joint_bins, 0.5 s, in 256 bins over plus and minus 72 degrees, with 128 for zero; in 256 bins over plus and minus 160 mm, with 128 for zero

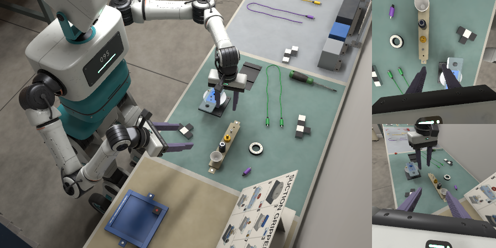R joints 38 24 -13 120 -114 95 -12, 487 -75 177, 37 68 -63, 88 -48 0, 80. L joints 88 30 -81 80 -93 98 -26, 534 169 96, 0 1 -100, -97 -25 0, 52. Torso joints 355. Base. Camera 906 -639 1243, -33 47 -82, 86 50 -6

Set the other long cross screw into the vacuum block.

128 128 128 128 128 128 128 159 127 106 126 96 124 123 144 103 128 128 128 128
